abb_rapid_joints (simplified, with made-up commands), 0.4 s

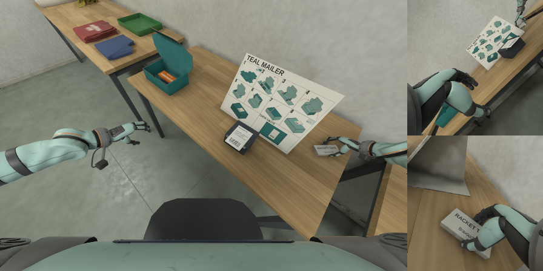R joints 19 82 -49 60 -37 41 111, 407 -594 15, -1 25 -97, 100 4 0, 44, tips 13 12 105, 18 68 106, 4 69 105. L joints 11 86 -30 130 66 -15 12, 398 235 151, 28 -28 -92, -64 65 -40, 51, tips 13 -7 105, 18 -71 106, 4 -71 105. Torso joints 263. Base. Head 0 52. Camera 119 -1 596, 53 0 -85, 0 -100 0
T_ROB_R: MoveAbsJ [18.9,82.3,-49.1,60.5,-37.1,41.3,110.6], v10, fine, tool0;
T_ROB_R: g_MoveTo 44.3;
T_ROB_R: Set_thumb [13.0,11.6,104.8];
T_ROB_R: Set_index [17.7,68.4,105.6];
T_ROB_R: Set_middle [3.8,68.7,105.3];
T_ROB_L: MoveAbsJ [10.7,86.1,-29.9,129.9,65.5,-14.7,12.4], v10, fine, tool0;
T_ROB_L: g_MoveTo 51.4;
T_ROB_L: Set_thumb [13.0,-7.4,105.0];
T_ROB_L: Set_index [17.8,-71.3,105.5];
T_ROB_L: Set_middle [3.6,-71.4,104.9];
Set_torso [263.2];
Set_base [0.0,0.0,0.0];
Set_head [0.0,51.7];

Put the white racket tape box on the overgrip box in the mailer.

T_ROB_R: MoveAbsJ [10.3,90.4,-39.8,68.6,-28.7,42.8,100.6], v150, fine, tool0;
T_ROB_R: g_MoveTo 28.5;
T_ROB_R: Set_thumb [14.7,34.1,99.5];
T_ROB_R: Set_index [16.8,51.7,102.3];
T_ROB_R: Set_middle [3.8,58.2,103.0];
T_ROB_L: MoveAbsJ [10.6,86.2,-29.8,130.0,65.5,-14.7,12.4], v10, fine, tool0;
T_ROB_L: Set_thumb [13.0,-7.5,105.0];
T_ROB_L: Set_index [17.8,-71.2,105.5];
T_ROB_L: Set_middle [3.7,-70.9,105.3];
Set_base [-0.1,-0.1,0.0];
